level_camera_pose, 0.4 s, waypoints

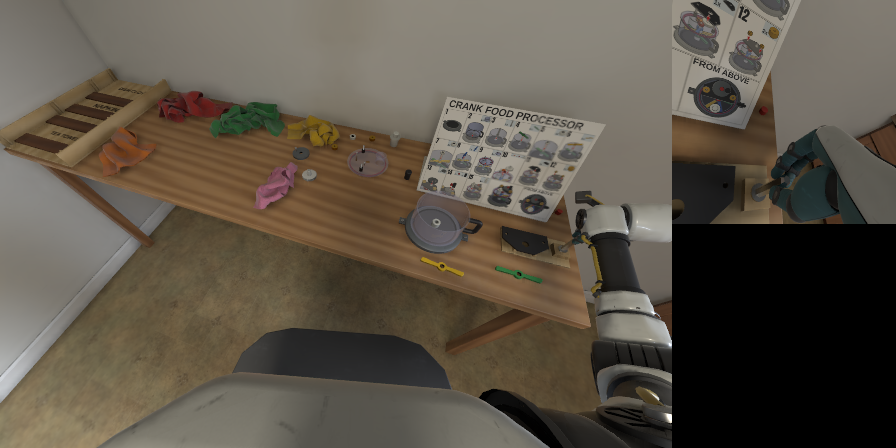R 662 601 360, 0 100 0, 73 0 68, 4, tips 16 38 124, 24 58 125, 7 56 125, -10 40 61, -21 39 56. Base. Head 4 56. Camera 687, 0 83 56, 100 0 0
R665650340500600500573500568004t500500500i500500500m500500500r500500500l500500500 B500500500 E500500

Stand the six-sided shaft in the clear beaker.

R665644340500600500574500567000t500508497i499496499m500496498r500501496l499501497
